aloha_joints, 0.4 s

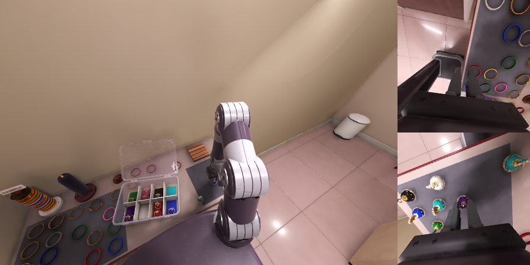R joints 21 19 35 122 0 4 -13, 301 -279 885, 0 0 -100, 12 99 0, 19. L joints 60 1 25 130 0 24 -150, 181 398 990, -1 -1 -100, 100 0 -1, 16. Torso joints 737. Base. Camera 14 -36 1617, 64 -32 -70, -44 -90 0
[1.049, 0.014, 0.436, 2.275, 0.000, 0.426, -2.618, 0.17, 0.359, 0.329, 0.615, 2.121, -0.007, 0.073, -0.229, 0.21, 0.737, 0.000, 0.000, 0.000]

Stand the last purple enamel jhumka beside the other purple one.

[1.050, 0.015, 0.436, 2.275, 0.001, 0.426, -2.619, 0.17, 0.339, 0.230, 0.562, 2.180, -0.007, 0.164, -0.208, 0.00, 0.737, 0.000, 0.000, 0.000]
